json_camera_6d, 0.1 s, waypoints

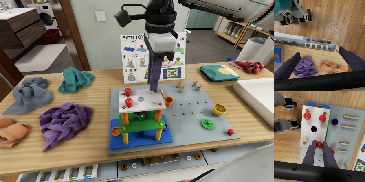R 51 -25 400, 0 73 69, -12 -68 72, 21. L -407 108 128, 0 73 68, -91 28 -30, 128. Base. Head -24 43. Camera 521, 0 -73 -68
{"right": {"position": [0.051, -0.025, 0.400], "rotation": [-0.993, 0.082, -0.085, -0.118, -0.682, 0.721], "gripper": 0.021}, "left": {"position": [-0.407, 0.108, 0.128], "rotation": [0.409, 0.622, -0.667, -0.912, 0.279, -0.300], "gripper": 0.128}, "base": [0.000, 0.000, 0.000], "head": [-0.421, 0.750]}

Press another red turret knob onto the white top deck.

{"right": {"position": [0.051, -0.022, 0.401], "rotation": [-0.992, 0.086, -0.095, -0.128, -0.675, 0.726], "gripper": 0.000}, "left": {"position": [-0.406, 0.108, 0.128], "rotation": [0.409, 0.622, -0.667, -0.912, 0.279, -0.300], "gripper": 0.128}, "base": [0.000, 0.000, 0.000], "head": [-0.424, 0.750]}
